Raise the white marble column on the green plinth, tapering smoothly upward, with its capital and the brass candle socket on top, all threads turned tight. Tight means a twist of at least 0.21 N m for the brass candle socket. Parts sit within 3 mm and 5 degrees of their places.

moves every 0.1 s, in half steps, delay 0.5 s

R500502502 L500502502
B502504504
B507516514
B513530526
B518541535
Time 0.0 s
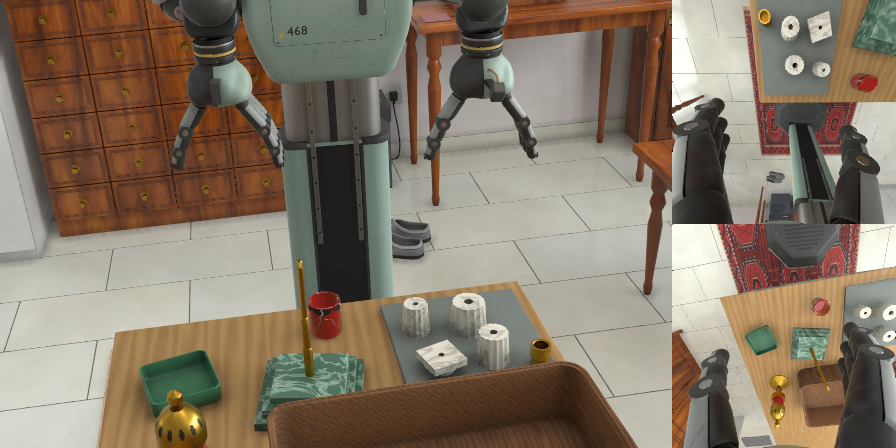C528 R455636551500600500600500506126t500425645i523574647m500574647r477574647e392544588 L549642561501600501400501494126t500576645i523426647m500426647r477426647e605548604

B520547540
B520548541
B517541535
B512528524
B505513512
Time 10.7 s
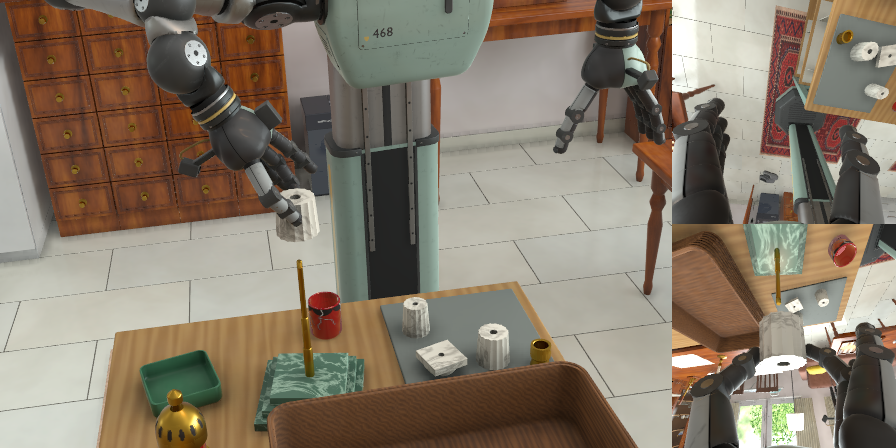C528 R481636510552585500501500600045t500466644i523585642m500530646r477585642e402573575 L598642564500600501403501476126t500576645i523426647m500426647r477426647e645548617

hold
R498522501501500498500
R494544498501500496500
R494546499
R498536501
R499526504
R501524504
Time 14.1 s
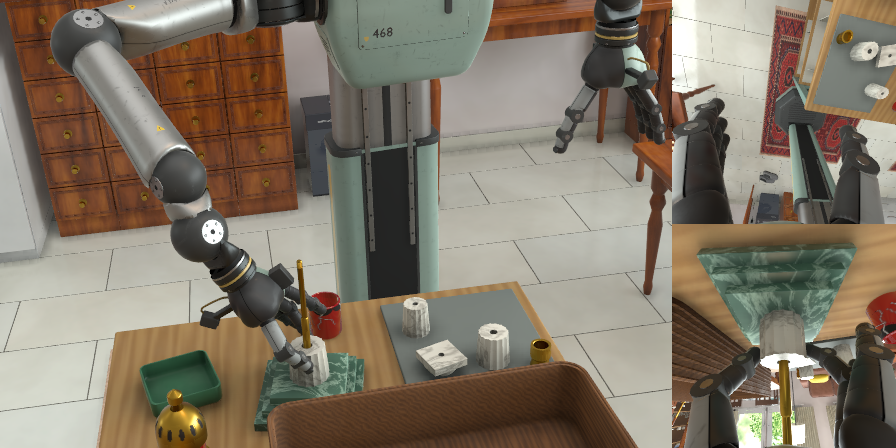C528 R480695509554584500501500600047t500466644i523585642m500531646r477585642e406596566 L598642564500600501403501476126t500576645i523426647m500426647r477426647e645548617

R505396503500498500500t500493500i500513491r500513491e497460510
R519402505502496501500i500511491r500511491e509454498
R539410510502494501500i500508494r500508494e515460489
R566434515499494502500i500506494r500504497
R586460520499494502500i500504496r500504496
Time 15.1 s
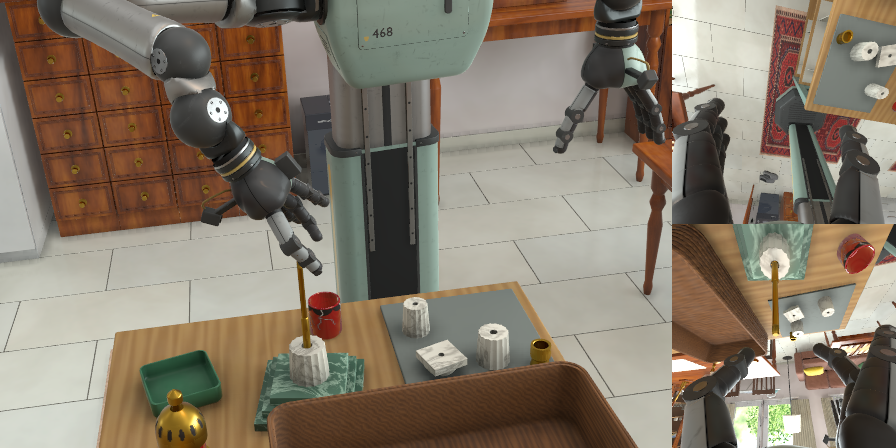C528 R488653511553584501498500600068t500456644i523599632m500542646r477599632e403581571 L598642564501600501403501476126t500576645i523426647m500426647r477426647e645548617

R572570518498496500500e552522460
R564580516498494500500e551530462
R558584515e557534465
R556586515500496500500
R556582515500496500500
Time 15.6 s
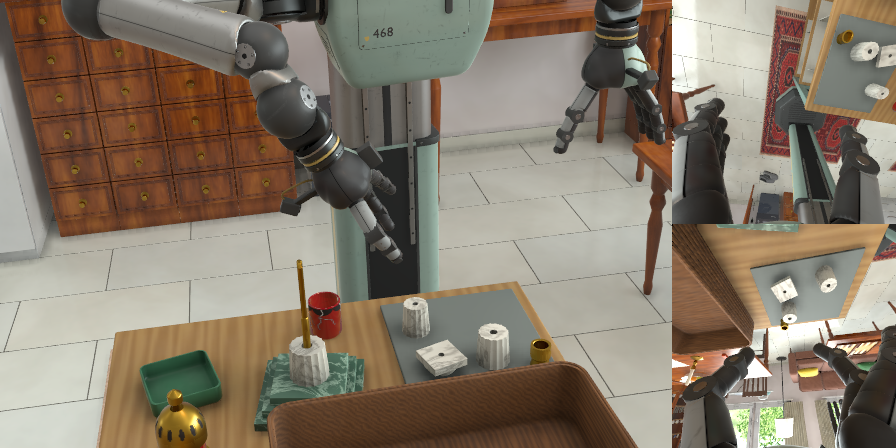C528 R514656517553585505492499600068t500456644i523602629m500542646r477602629e416580559 L598643564501600501403501476126t500576645i523426647m500426647r477426647e645548617

R548572512498496500500
R536556511498496500500
R519532507
R505510503
hold
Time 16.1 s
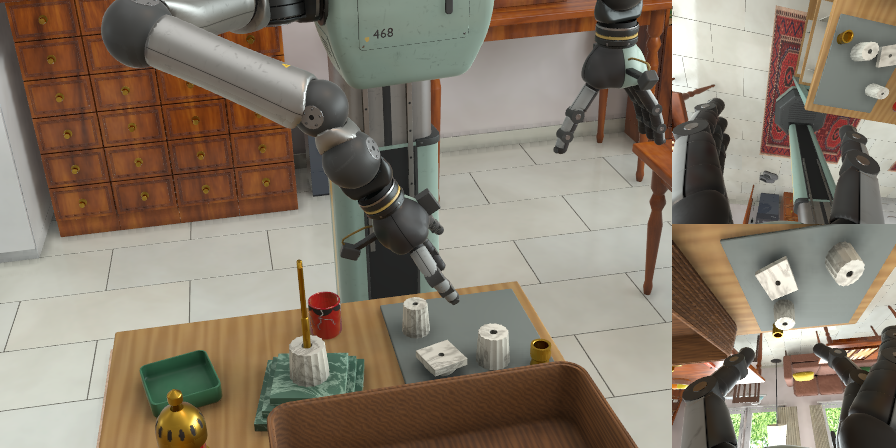C528 R533677521552585507488499599068t500456644i523602629m500542646r477602629e431589549 L598643564500600501403501476126t500576645i523426647m500426647r477426647e645548617

hold
hold
hold
R498502501
R496500501
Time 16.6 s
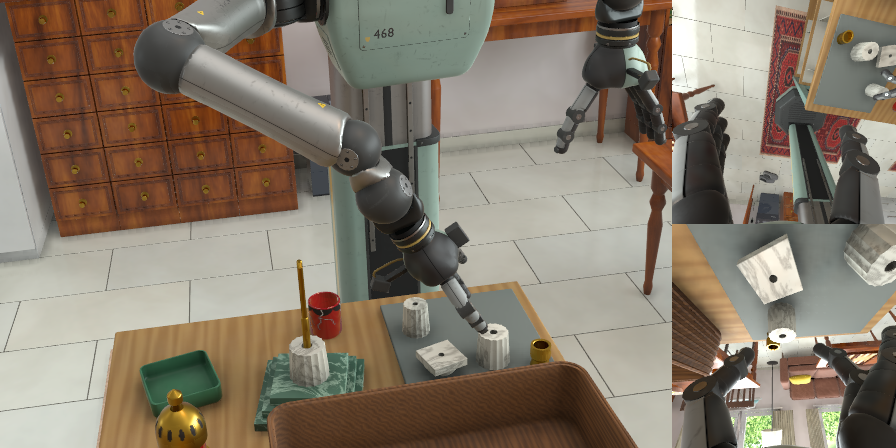C528 R541690523552585508485500599068t500456644i523602629m500542646r477602629e440596545 L598643564500600501403501476126t500576645i523426647m500426647r477426647e645548617

hold
hold
R499502502
hold
R506512501t500504500m500496500
R516528502t500505500m500495500
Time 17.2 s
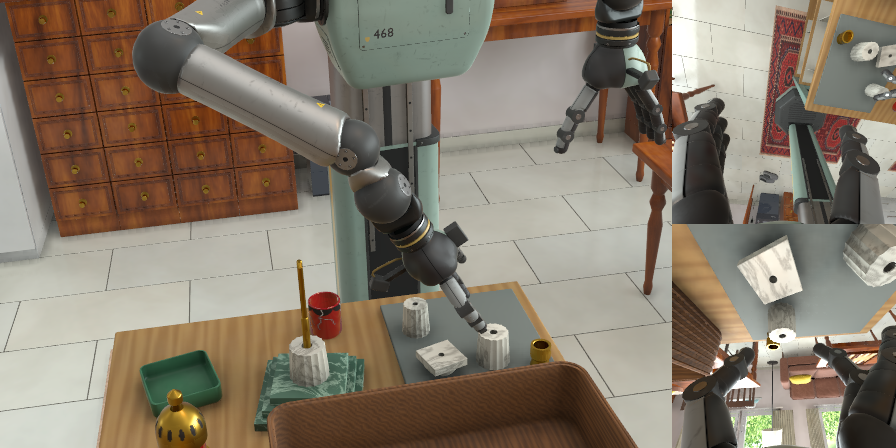C528 R541689523552585508486500599068t500456644i523602629m500542646r477602629e440596545 L598643564500600501403501476126t500576645i523426647m500426647r477426647e645548617

R524542502m500495500
R529546501t500505500m500495500
R524544502t500505500m500495500
R519538505t500505500m500495500
R513530505t500505500m500495500
R507520504t500504500m500495500
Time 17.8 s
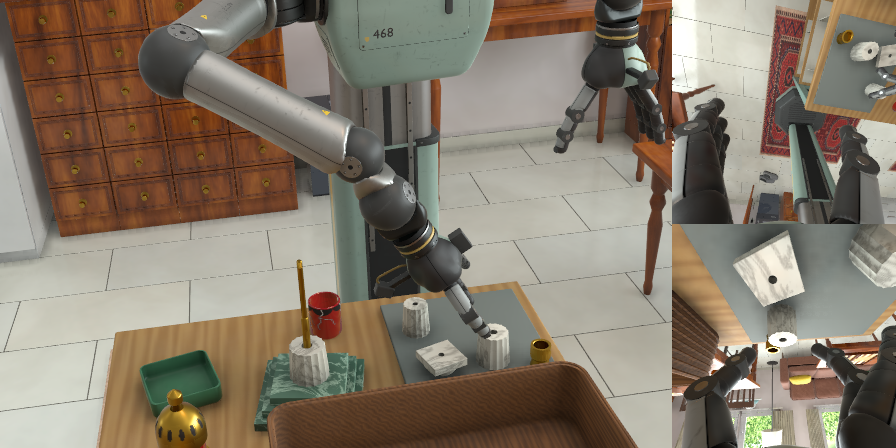C528 R543693523552585508485500599062t500459644i523602629m500539646r477602629e442598544 L598642564500600501403501476126t500576645i523426647m500426647r477426647e645548617

R506510502t500504500m500495500e511496499
Rt500504500m500495500
Rt500504500m500501500
Rt500504500m500501500
R498502501t500504499m500492498
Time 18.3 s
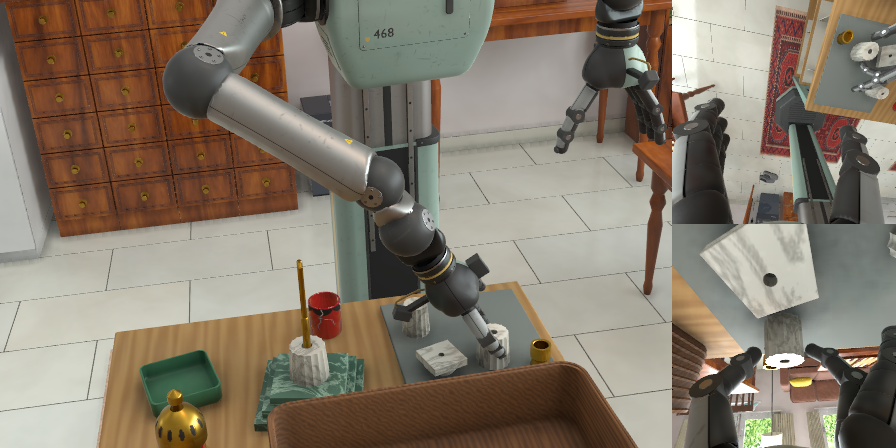C528 R549704524552585508485500599049t500465644i523602629m500532646r477602629e449605543 L598643564500600501403501476126t500576645i523426647m500426647r477426647e645548617

Rt500515496i500496503m500474492r500496504
R497502503501500498500t500525491i500494505m500460483r500494505
Rt500529489i500494505m500458480r500494505
Rt500530489i500494505m500458480r500494505
Ri500494505r500494505
R499496502i500493504r500493505
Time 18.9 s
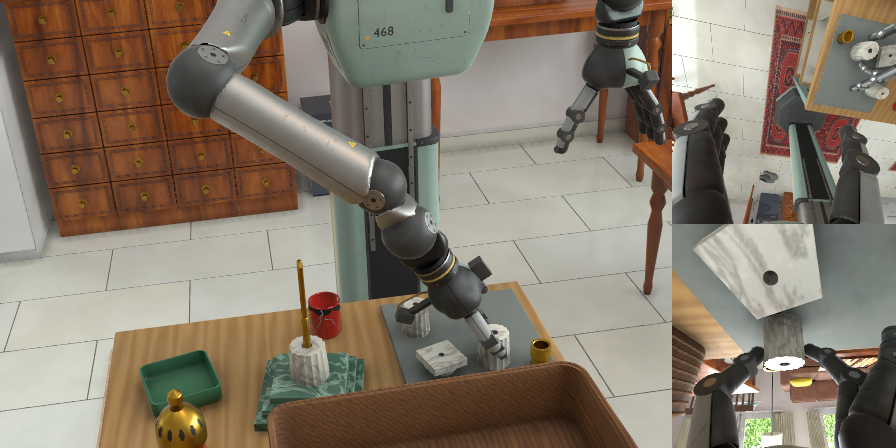C528 R550704524552585508485500599042t500469644i523602629m500529646r477602629e450605543 L598643564500600501403501476126t500576645i523426647m500426647r477426647e645548617

R499470502i500493504
R498438499i500493504
R488414499i500493504m500458479r500496503
R476404498500502500500r500495503
R460406496i500494503r500496502
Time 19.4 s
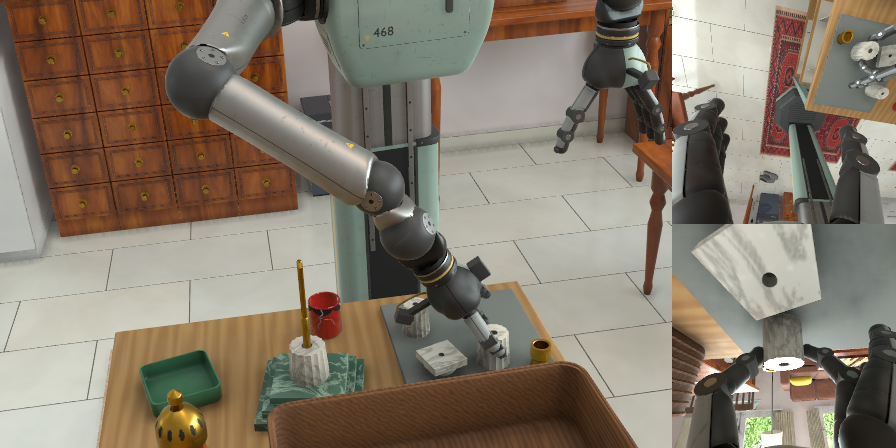C528 R549704524553585508485500599039t500471644i523593636m500527646r477594637e450605543 L598643564500600501403501476126t500576645i523426647m500426647r477426647e645548617

R449412491500502500500i500494503r500499500e447442519
R437422488500504500500r500499501e444446525
R429428488r500496502
R425430487500502500500r500497502
R427434487500502500500r500501499
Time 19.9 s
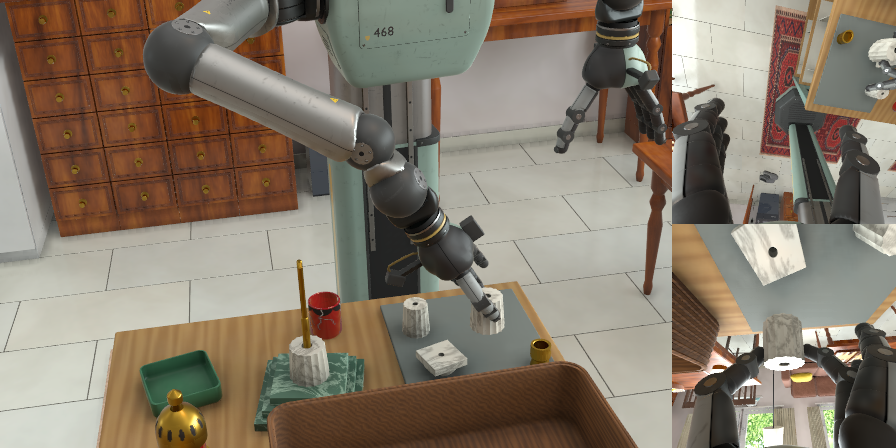C528 R546685523553585507487500599039t500471644i523583642m500527646r477586642e443596544 L598643564500600501403501476126t500576645i523426647m500426647r477426647e645548617

R427430485500504500500r500500499
R427430487
R427432487502502500500r500498501
R425434487500502500500r500495502
R421438486499504502500e466476537
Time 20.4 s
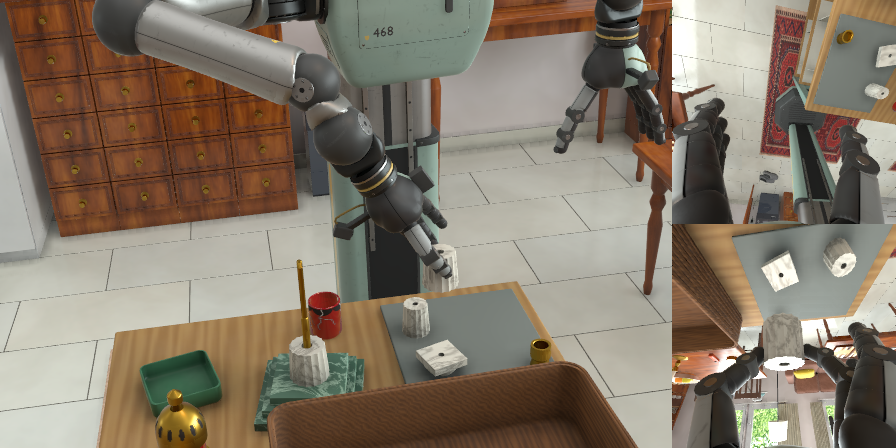C528 R527664519553585505490500599039t500471644i523578645m500527646r477583644e427584551 L598643564500600501403501476126t500576645i523426647m500426647r477426647e645548617

R417444485e470474536
R411458483500502500500e473486532
R409470483500502500500e474492530
R419486485500504500500
R437494488
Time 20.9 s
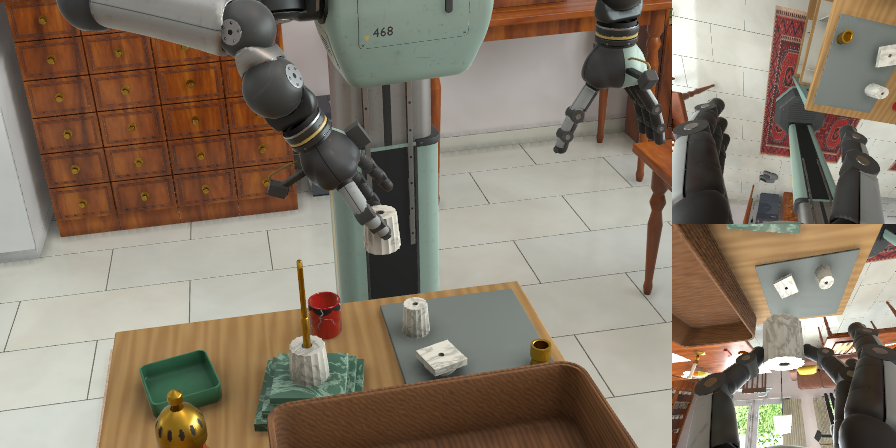C528 R507645515553585504493500600039t500471644i523578645m500527646r477580644e412578562 L598643564500600501403501476126t500576645i523426647m500426647r477426647e645548617

R465500493
hold
hold
hold
hold
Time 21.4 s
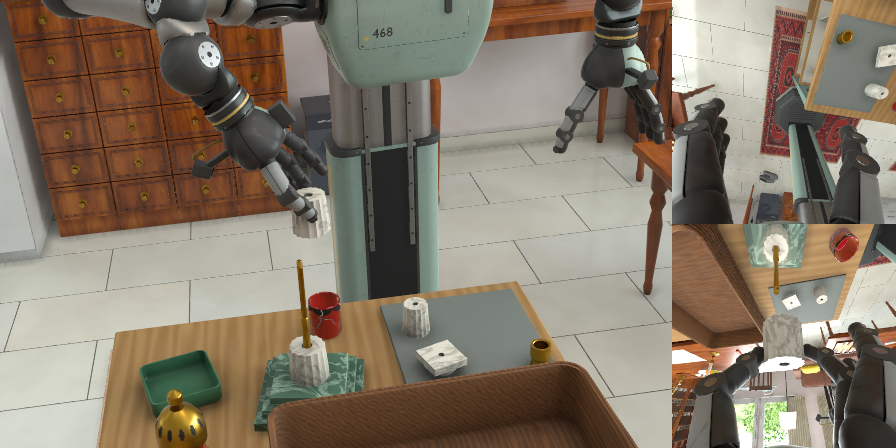C528 R484637510553584502496500600039t500471644i523578645m500527646r477578645e403576572 L598642564500600501403501476126t500576645i523426647m500426647r477426647e645548617

hold
hold
R501500504
hold
hold
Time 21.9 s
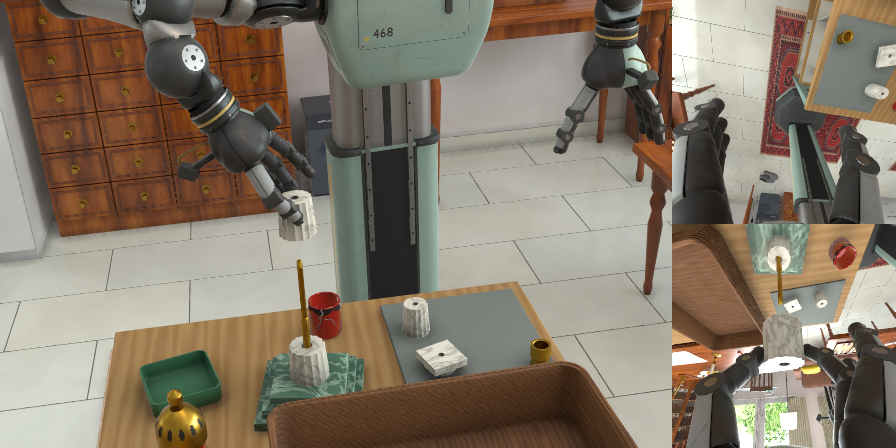C528 R481637509553585502496500600039t500471644i523578645m500527646r477578645e402576573 L598643564500600501403501476126t500576645i523426647m500426647r477426647e645548617

hold
R499520502501500502500
R498540499
R498544499
R499538502
R501528504500500500500
R501524504
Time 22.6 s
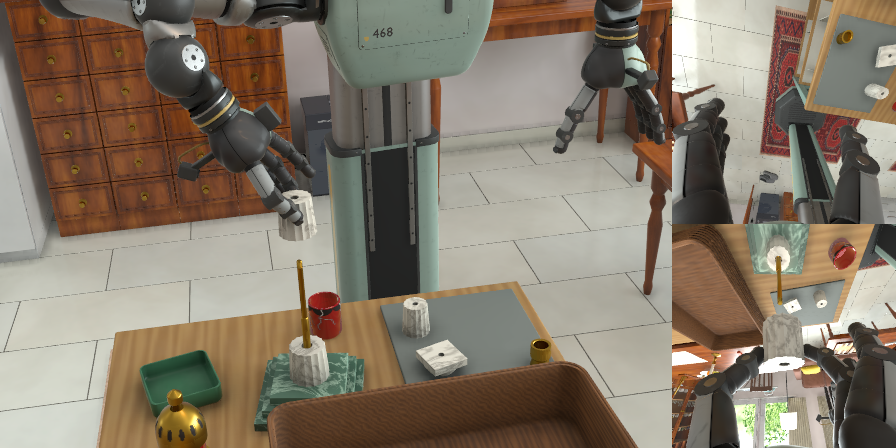C528 R481637509553585502496500600039t500471644i523578645m500527646r477578645e402576573 L598642564501600501403501476126t500576645i523426647m500426647r477426647e645548617

R501534504
R501548502
R501562502
R501570502e507516489
R501572502e509512488
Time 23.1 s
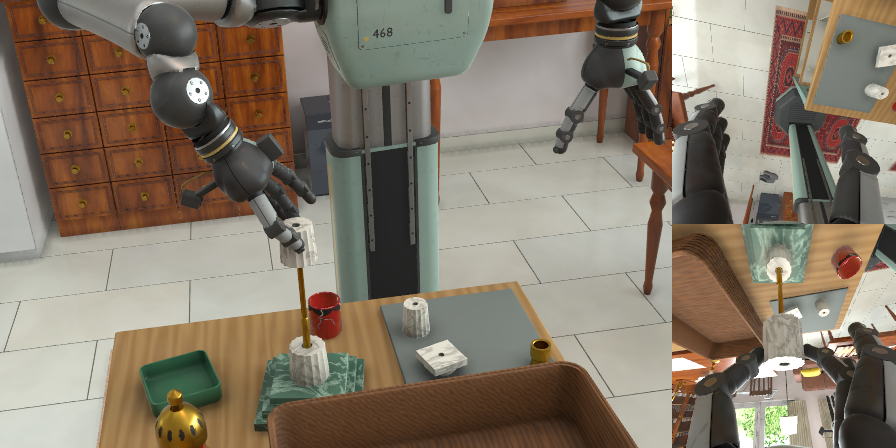C528 R480647509552585503495499600039t500471644i523578645m500527646r477578645e402579572 L598642564501600501403501476126t500576645i523426647m500426647r477426647e645548617

R499572502
R499572504
R501568504
R501556502
R501542502
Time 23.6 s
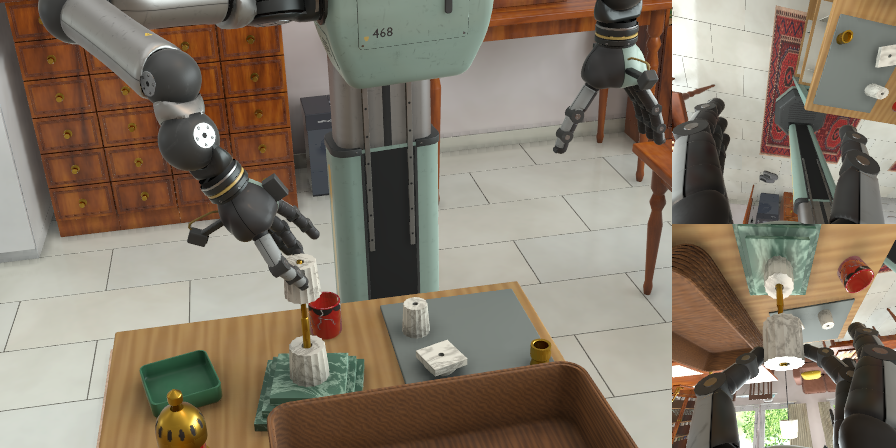C528 R481663509552585503495499600039t500471644i523578645m500527646r477578645e403584571 L598642564501600501403501476126t500576645i523426647m500426647r477426647e645548617

R501522504
hold
hold
Rt500515496m500477493
Rt500501500m500499500
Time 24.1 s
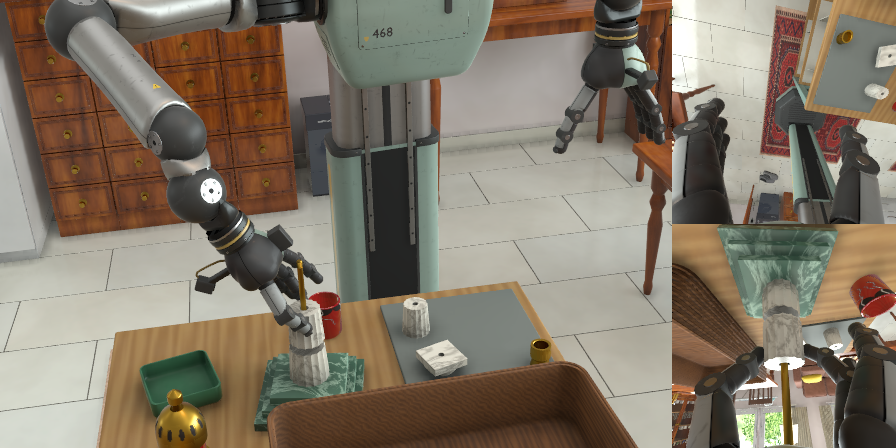C528 R480681509552585503495499600039t500471644i523578645m500527646r477578645e405590568 L598642564501600501403501476126t500576645i523426647m500426647r477426647e645548617

R501498502t500499500m500501500
R501494502
R501468502t500500499
R501436502t500499500m500501500
R503412505t500496500i500502499m500505500r500502499
R506402510500496500500t500492500i500512494m500509500r500512494e497460510
R520404520500488500500t500492500i500514492m500509500r500517491e506458502
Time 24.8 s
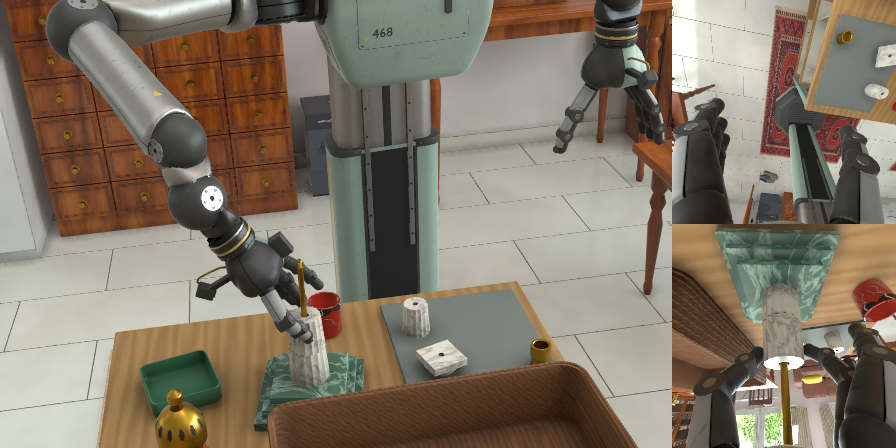C528 R480682509552585503496499600043t500469645i523578645m500529647r477578645e405591567 L598642564501600501403501476126t500576645i523426647m500426647r477426647e645548617

R537412532500480500500i500514492r500514492e514460493
R557440552502476501500i500513491r500513491e520468487
R570468566502474501500t500498501i500510492r500509492
R577494571500474500500i500507494r500507494
R577512571500476500500i500504496r500503497
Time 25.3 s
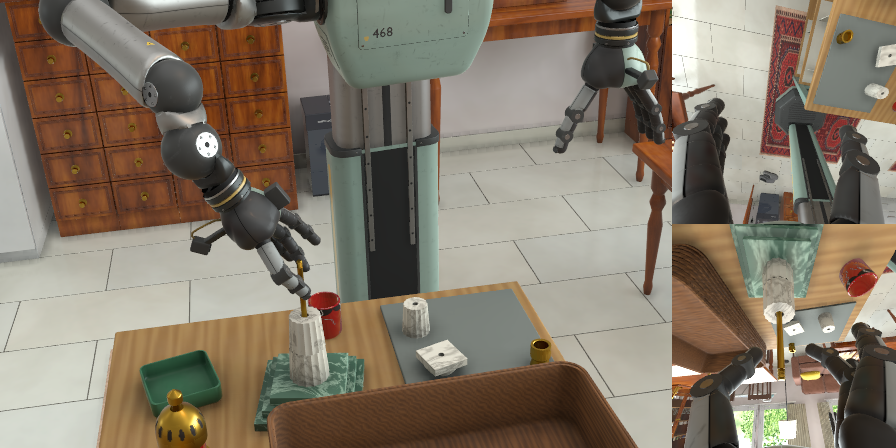C528 R481662510552585503494500600052t500465644i523584642m500534646r477584642e403585571 L598642564501600501403501476126t500576645i523426647m500426647r477426647e645548617

R570538566501476498500i500503498r500504496
R560560557501476498500r500504496
R545582543500476498500e539516462
R532594529501476498500e543520462
R524602521498476499500e547528461
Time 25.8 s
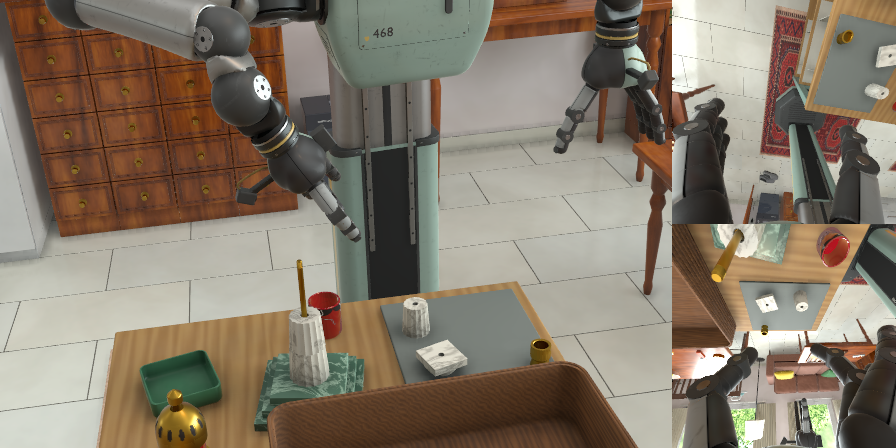C528 R499651526550585515471499596061t500460645i523600631m500539646r477599633e407578568 L598643564500600501403501476126t500576645i523426647m500426647r477426647e645548617

R518602519498476500500r500504496e549534463
R514588516501480498500
R511570513500486500500
R508540508498492500500
Rr500506494
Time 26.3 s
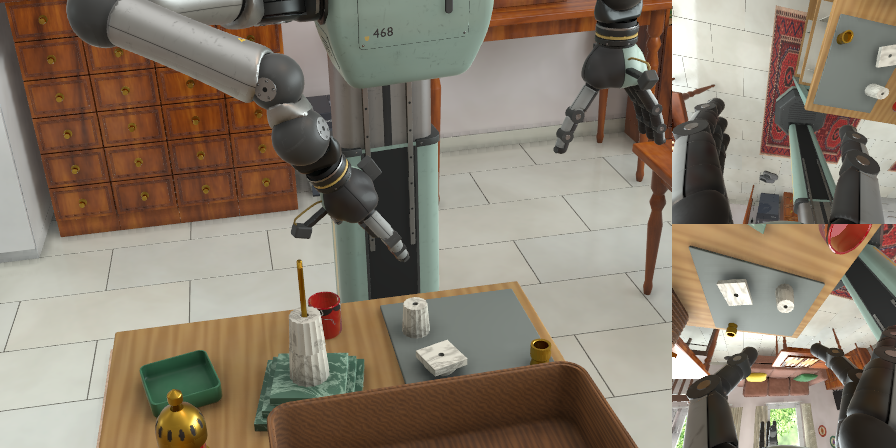C528 R512671538545585527450499587061t500460645i523603629m500539646r477598633e416582558 L598643564501600501403501476126t500576645i523426647m500426647r477426647e645548617

hold
Rr500504496
R500502502r500504496
hold
R500502500r500504496
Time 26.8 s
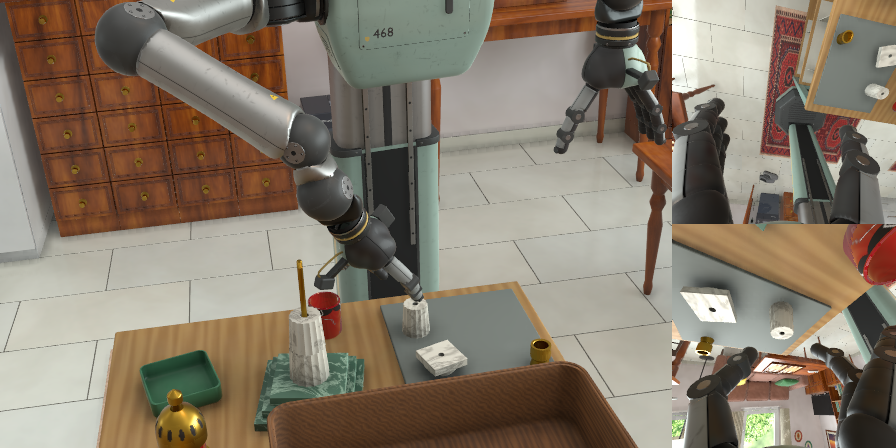C528 R515689541542585533438500578061t500460645i523603629m500539646r477598633e426591551 L598643564500600501403501476126t500576645i523426647m500426647r477426647e645548617

R498502500
hold
hold
Rr500504496
hold
R505512505t500503500m500497500
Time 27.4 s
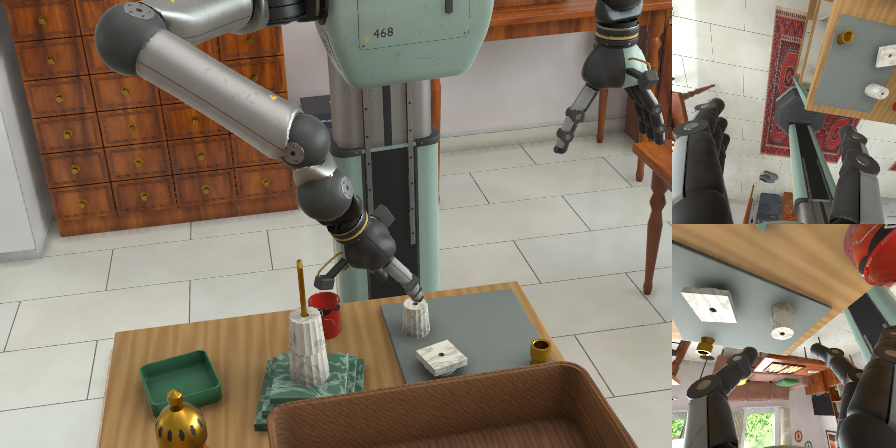C528 R515689541542585533438500579061t500460645i523603629m500539646r477598633e426591551 L598643564500600501403501476126t500576645i523426647m500426647r477426647e645548617

R514530510t500505500m500495500
R521544514
R521548514t500505500m500495500
R519546513t500505500m500495500
R515538512t500505500m500495500
R512530511t500505500m500495500
R506520508t500506500m500495500
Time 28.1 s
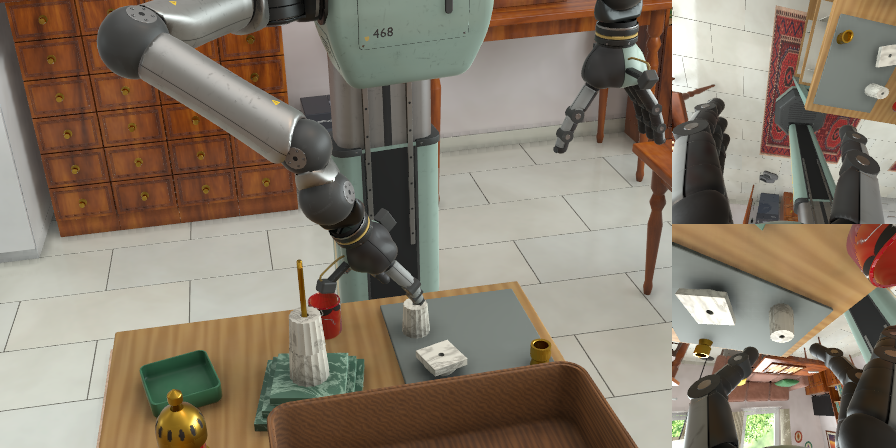C528 R516692542542585533438500579058t500461645i523603629m500537646r477598633e428593550 L598642564500600501403501476126t500576645i523426647m500426647r477426647e645548617

R504512507t500506500m500495500
Rt500506500m500495500
Rt500506499m500495500
Rt500506498m500491498r500504496
R499502502t500517494i500497503m500475490r500502499
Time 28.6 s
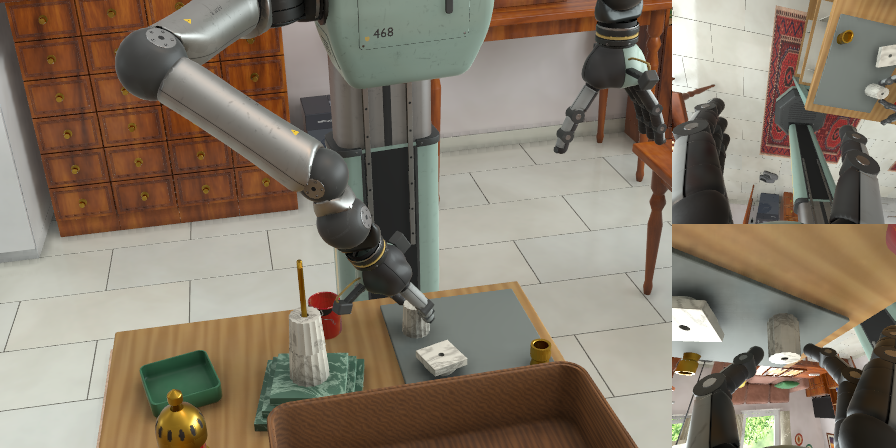C528 R521703545542585533438500579045t500468645i523603629m500530647r477598633e433599548 L598643564500600501403501476126t500576645i523426647m500426647r477426647e645548617

Rt500527489i500494505m500461481r500499501
Rt500529487i500492506m500458478r500496503
Rt500529487i500494505r500493505
Ri500494505r500493505
Ri500493505r500493504
Ri500494504m500458478r500493504
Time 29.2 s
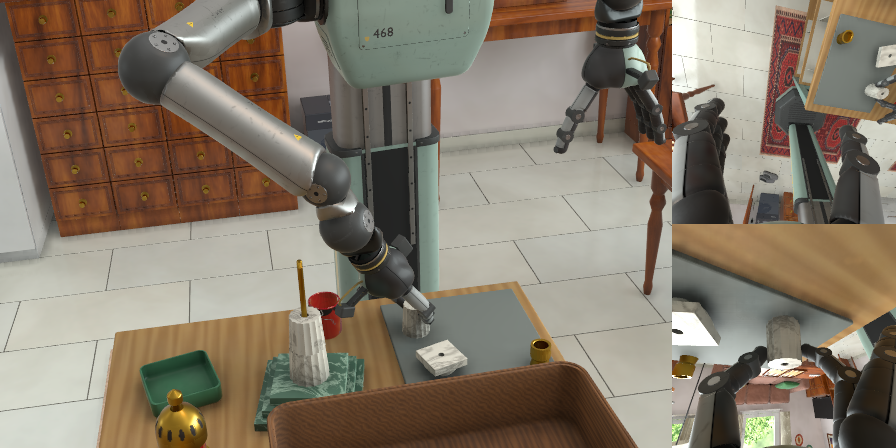C528 R522704545542585533438500579034t500473645i523602630m500525646r477598633e433600547 L598643564500600501403501476126t500576645i523426647m500426647r477426647e645548617

R498498501t500528488r500493504
Ri500496502r500493504
R499500502i500496503r500493504
Ri500495503
hold
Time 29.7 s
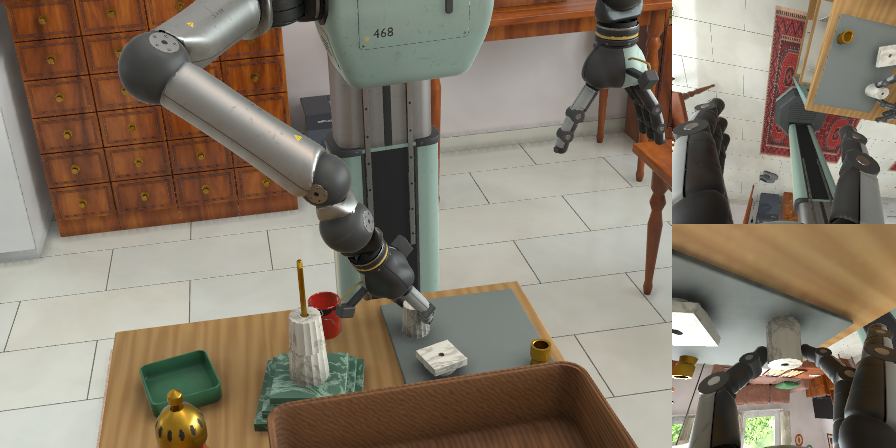C528 R522704545542585533438500579032t500475644i523592638m500525646r477591639e433600547 L598643564500600501403501476126t500576645i523426647m500426647r477426647e645548617

R500494502i500501499
R499468502i500500499e496470499
R499438502e488458507
R498414499i500497501e477450509
R495400497500504500500i500495502e473446516
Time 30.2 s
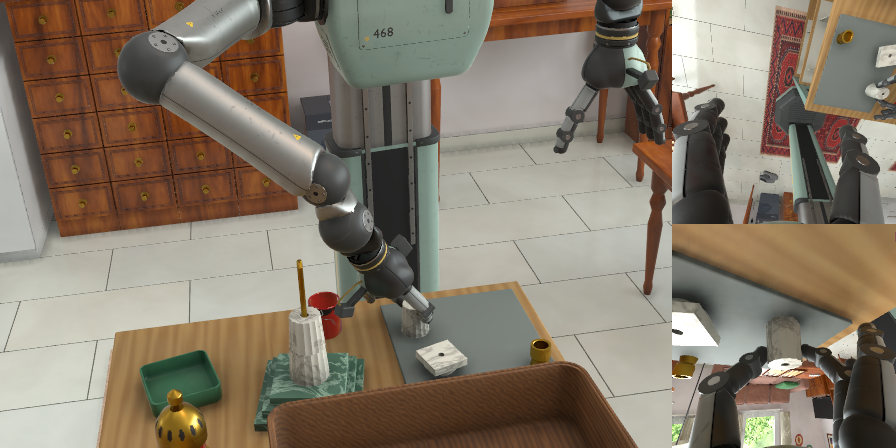C528 R522704545542585533438500579032t500475644i523586642m500524646r477581644e433600548 L598643564500600501403501476126t500576645i523426647m500426647r477426647e645548617

R488400491500510500500e465448522
R477402484500514500500i500496502e460454529
R465410475500516500500e459458533
R457416466502516501500
R450422460502516501500
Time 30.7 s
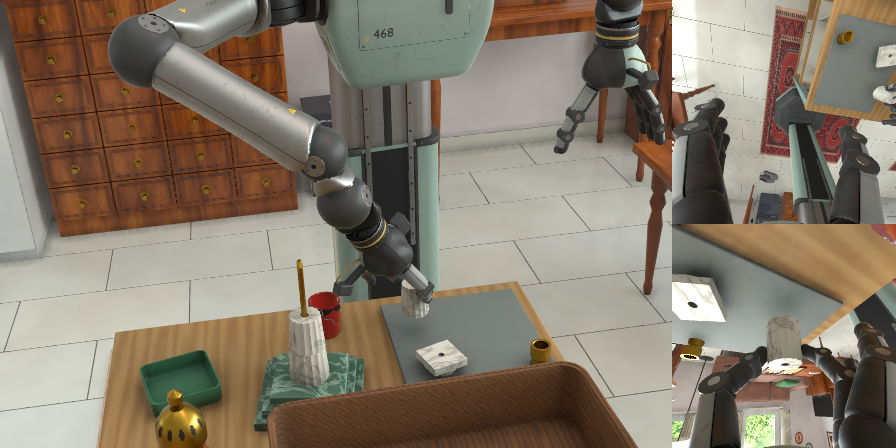C528 R521692545542585533438500579032t500475644i523583643m500524646r477580645e430593549 L598642564500600501403501476126t500576645i523426647m500426647r477426647e645548617

R446428455500516500500
R444432453500518500500
R444432453500518500500
R442434452500516500500
R441438450500516500500
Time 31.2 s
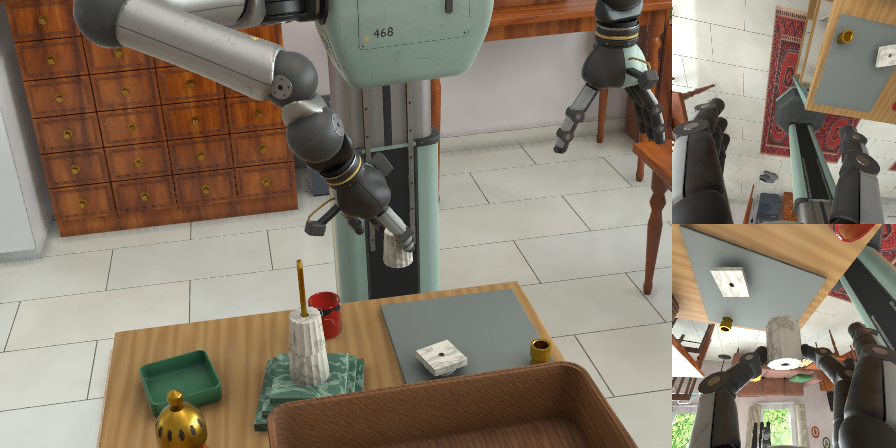C528 R514666539546585527449500586032t500475644i523578645m500524646r477580645e418581557 L598642564500600501403501476126t500576645i523426647m500426647r477426647e645548617

R435446446500516500500e494474515
R434456444500516500500e499474510
R441476450500514500500
R453492459499512502500
R473500478
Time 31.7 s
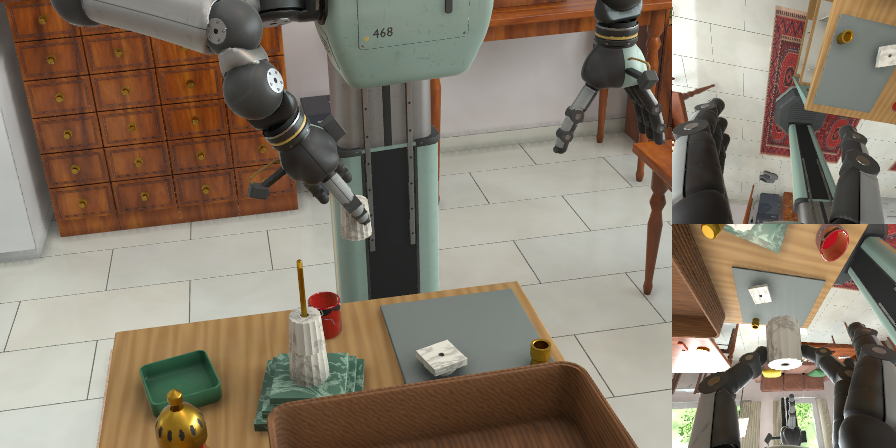C528 R498646525550585519464500593032t500475644i523578645m500524646r477580645e409576566 L598642564500600501403501476126t500576645i523426647m500426647r477426647e645548617

R493500494
R501500502500500500500
hold
R501504504
R499524502
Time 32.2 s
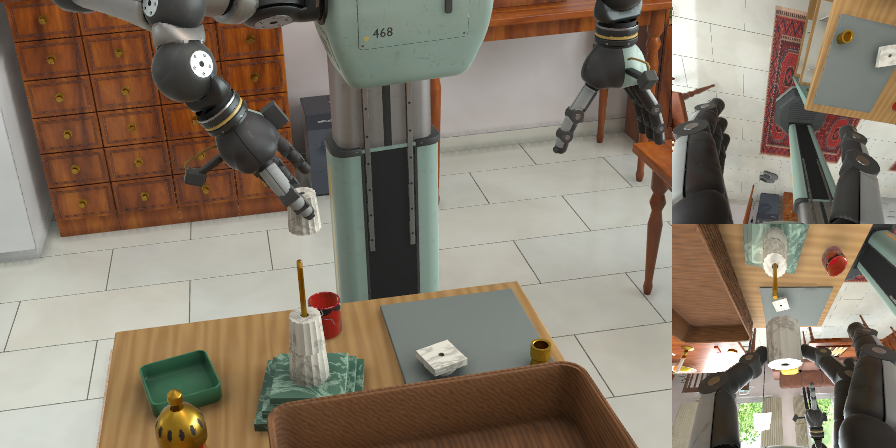C528 R482637510552585512478500597032t500475644i523578645m500524646r477580645e407573569 L598643564500600501403501476126t500576645i523426647m500426647r477426647e645548617

R498542499501500502500
R500544500
R501538502
R501528504
R501520504
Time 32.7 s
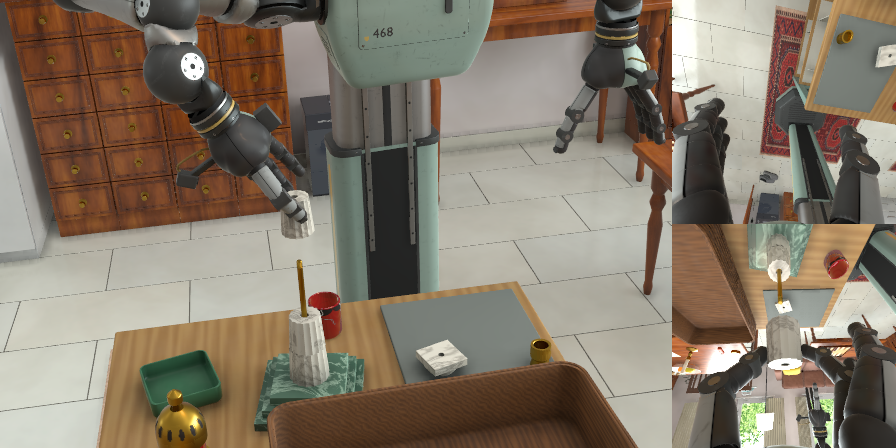C528 R481637509552585512478500598032t500475644i523578645m500524646r477580645e407573569 L598642564500600501403501476126t500576645i523426647m500426647r477426647e645548617

R501510502
R499504502
hold
R501500504
R501502504
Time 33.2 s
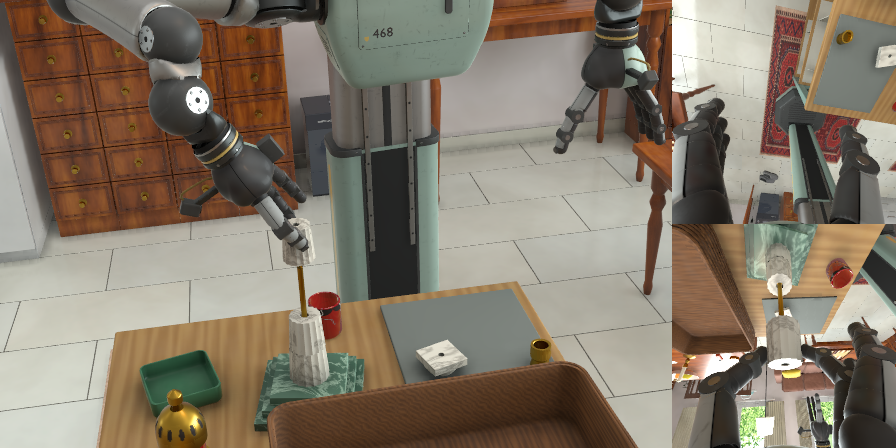C528 R480647509551585512478499598032t500475644i523578645m500524646r477580645e407576568 L598643564500600501403501476126t500576645i523426647m500426647r477426647e645548617

R501518502
R501536502501502498500
R501550502
R501558502500500500500
R501560502e509512488
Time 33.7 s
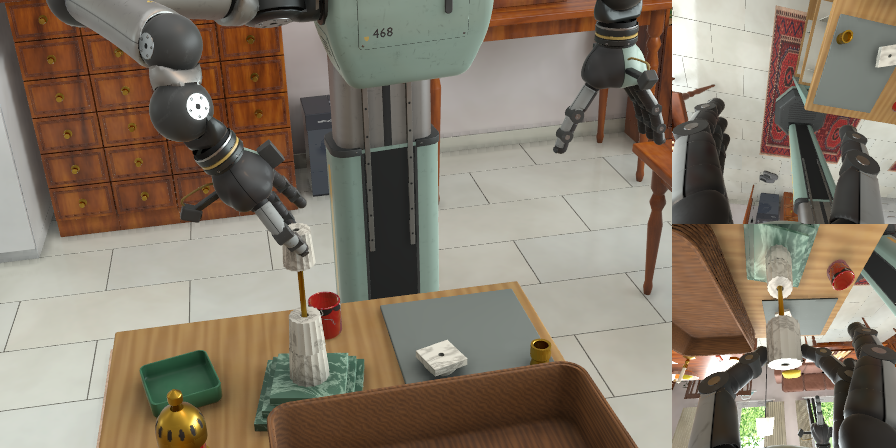C528 R480649509551585512478499598032t500475644i523578645m500524646r477580645e407577568 L598642564500600501403501476126t500576645i523426647m500426647r477426647e645548617

R501558502
R501546502
R501532504
R501516504
R501506502
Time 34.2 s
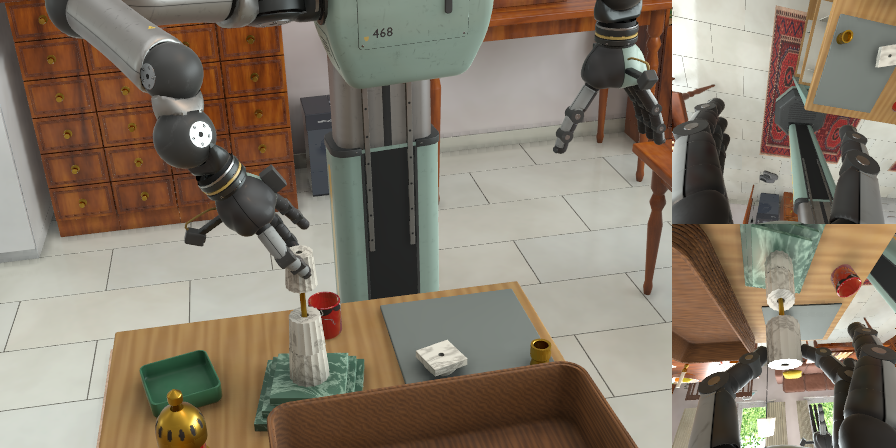C528 R481659509552585512479499598032t500475644i523578645m500524646r477580645e407581566 L598642564501600501403501476126t500576645i523426647m500426647r477426647e645548617

hold
hold
R501500502t500522492m500467485
Rt500508498m500488497
Rt500499500m500500501
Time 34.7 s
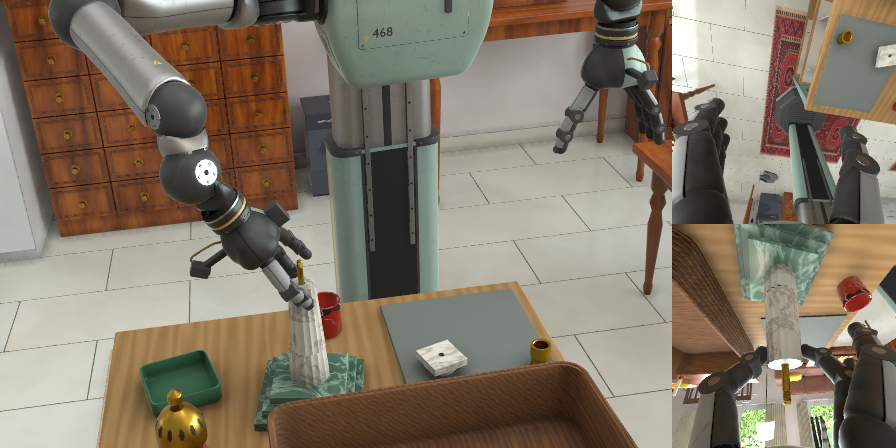C528 R480670509552585512479499598032t500475644i523578645m500524646r477580645e408585565 L598643564501600501403501476126t500576645i523426647m500426647r477426647e645548617

R501494502m500501500
R503468505t500499500
R507438504499500502500m500500499
R525420508498496508500t500497500m500502500
R550418515496494514500t500493500i500509495m500506500r500509495
R577446520497492520500t500490500i500516491m500510500r500514492e554446468
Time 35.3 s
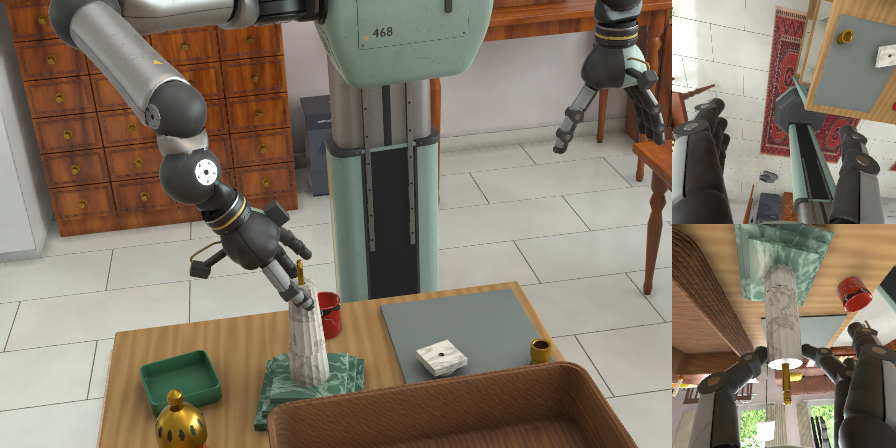C528 R480670509552585512479499598036t500473645i523578645m500526647r477580645e408585565 L598642564501600501403501476126t500576645i523426647m500426647r477426647e645548617

R597480525496490522500t500488500i500517490m500512500r500517489
R603514527494490523500t500487500i500515490m500513500r500514490
R595540525492490523500t500487500i500510492m500512500
R581564523493490521500i500507494r500506495
R567580519493490521500
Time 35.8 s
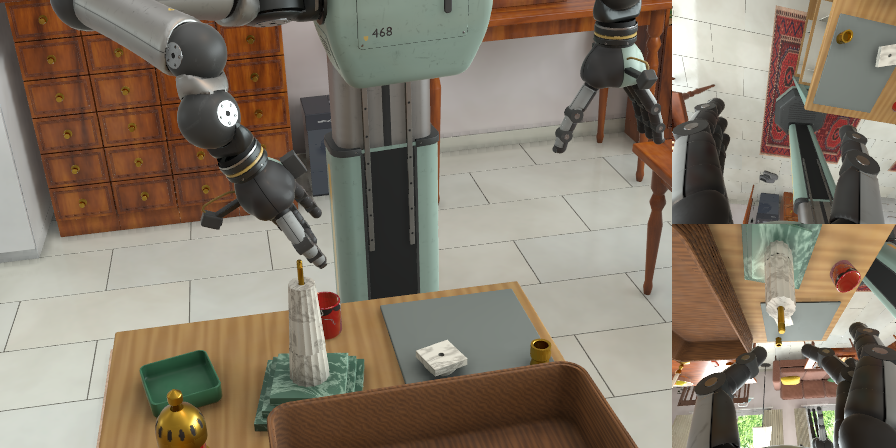C528 R488652510546588512476499597043t500469645i523582643m500530646r477583643e410578565 L598642564501600501403501476126t500576645i523426647m500426647r477426647e645548617

R558590517491490520500r500502498e595514459
R554594514491490520500e598520463
R550596515491490520500r500501499e603528469
R548594514489490520500
R540580512489492518500
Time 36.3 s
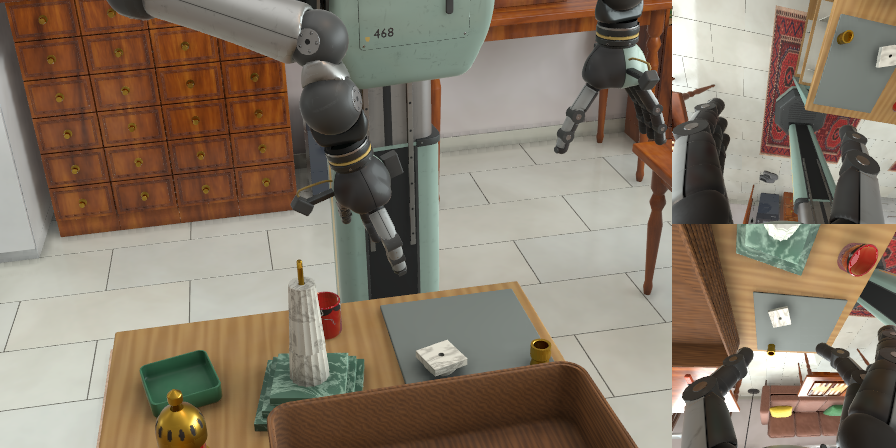C528 R513661517524596510467499594074t500454645i523601630m500546646r477601631e432572552 L598643564500600501403501476126t500576645i523426647m500426647r477426647e645548617

R532564512492492514500
R517536506
hold
hold
R497500503
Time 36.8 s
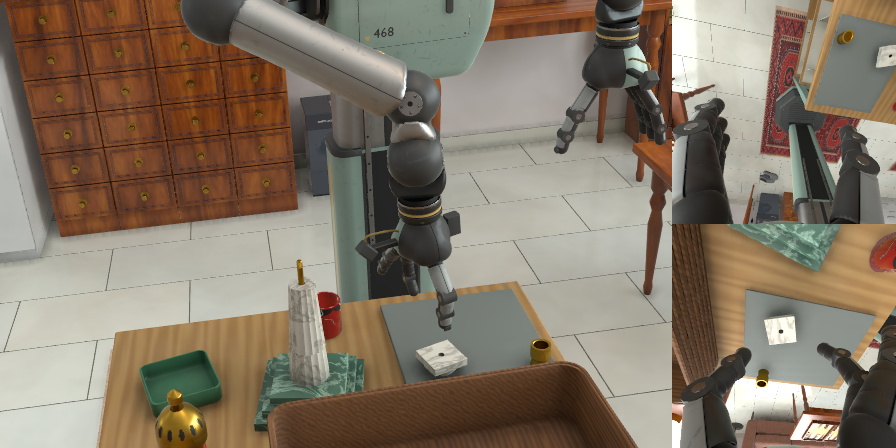C528 R527687520504600503458499591077t500452645i523602629m500546646r477602630e459579542 L598643564500600501403501476126t500576645i523426647m500426647r477426647e645548617

R500504502t500501500m500498500
R498520500t500505500m500494500
R499536498
R499544498498498500500m500494500
R498546499t500505500m500495500
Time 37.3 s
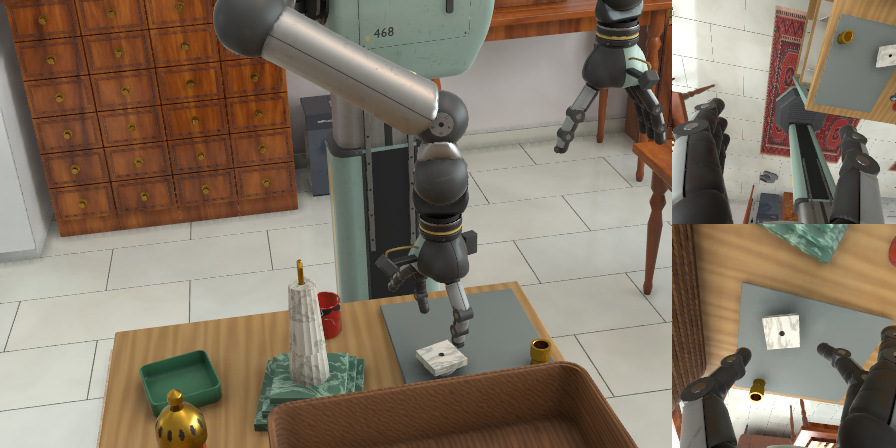C528 R530693521500600501456499590077t500452645i523602629m500546646r477602630e469584541 L598643564500600501403501476126t500576645i523426647m500426647r477426647e645548617

R498542501t500505500m500495500
R497534503t500505500m500495500
R498524501t500505500m500495500
R500516502t500505500m500495500
Rt500505500m500495500
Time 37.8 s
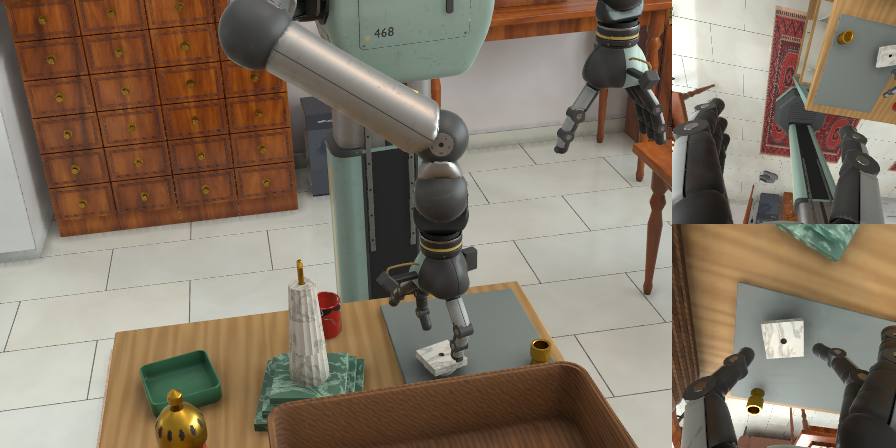C528 R530701520500600500455500589067t500456645i523602629m500540646r477602629e470588541 L598643564500600501403501476126t500576645i523426647m500426647r477426647e645548617

Rt500505500m500501500
Rt500505500m500492499
R498502501t500516496i500497503m500474493r500495504
R498502501t500526492i500495504m500459484r500494505
Rt500529490i500494505m500456481r500494505
